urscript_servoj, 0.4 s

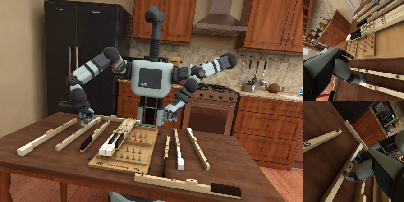R joints 111 -9 -38 82 -64 -62 -148, 415 -284 35, -1 -1 -100, -100 1 1, 19, tips 13 16 104, 13 59 105, 6 36 58, -8 32 53. L joints 130 49 45 121 32 -1 -65, 470 152 125, 0 0 -100, -70 71 0, 43, tips 12 -2 104, 13 -77 105, 6 -37 62, -9 -34 55. Torso joints 685. Base. Camera 1284 152 410, -97 -11 -23, -13 99 10
servoj([1.9387, -0.1575, -0.6611, 1.4307, -1.1207, -1.0739, -2.5901]) # right
rq_move(194) # right
set_thumb([0.013, 0.016, 0.104]) # right
set_index([0.013, 0.059, 0.105]) # right
set_middle([0.006, 0.036, 0.058]) # right
set_ring([-0.008, 0.032, 0.053]) # right
servoj([2.2753, 0.8515, 0.7844, 2.1069, 0.5549, -0.0192, -1.1384]) # left
rq_move(120) # left
set_thumb([0.012, -0.002, 0.104]) # left
set_index([0.013, -0.077, 0.105]) # left
set_middle([0.006, -0.037, 0.062]) # left
set_ring([-0.009, -0.034, 0.055]) # left
set_torso([0.685])
set_base([0.000, 0.000, 0.0000])

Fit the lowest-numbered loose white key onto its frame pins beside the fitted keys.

servoj([1.9718, -0.1637, -0.6668, 1.4500, -1.1355, -1.0865, -2.5881]) # right
rq_move(242) # right
set_thumb([0.014, 0.032, 0.100]) # right
set_index([0.014, 0.045, 0.102]) # right
set_ring([-0.008, 0.030, 0.054]) # right
servoj([2.2771, 0.8531, 0.7843, 2.1091, 0.5556, -0.0188, -1.1382]) # left
set_index([0.013, -0.078, 0.105]) # left
